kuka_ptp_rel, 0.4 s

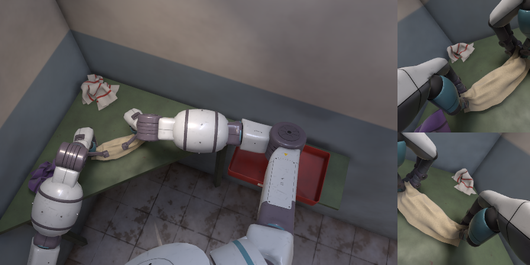R joints 89 42 -75 110 38 -73 59, 743 -85 64, 1 -1 -100, 99 17 1, 0, tips 18 45 153, 28 65 155, 6 54 151. L joints 58 25 -32 111 22 -90 31, 738 99 64, 1 0 -100, -99 14 -1, 0, tips 19 -43 153, 28 -64 155, 6 -60 152. Torso joints 453. Base. Camera 111 -87 1286, 40 -16 -90, -38 -92 0

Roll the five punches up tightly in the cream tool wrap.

R: PTP_REL {A1 -0.01, A2 0.01, A3 0.00, A4 0.06, A5 -0.02, A6 -0.03, A7 0.04}
L: PTP_REL {A1 0.10, A2 0.02, A3 -0.02, A4 -0.04, A5 0.20, A6 -0.20, A7 -0.16}
